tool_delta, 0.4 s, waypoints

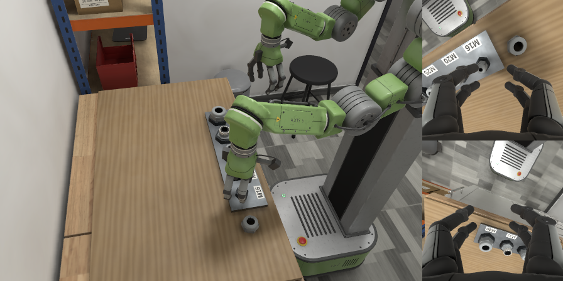R 186 700 942, 0 100 0, 56 0 -83, 65, tips 18 -40 147, 18 40 147, -18 40 147, -18 -40 147. L 81 740 540, 0 100 0, -31 0 -95, 50, tips 18 33 147, 18 -33 146, -18 -32 146, -18 32 146. Base. Camera 832, 1 72 69, 100 -1 0

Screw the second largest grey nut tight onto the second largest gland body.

R500500500500500500499t500500500i500500500m500501500 L515529501500500421501t500500500i500500500m500500500r500500500 B500500500
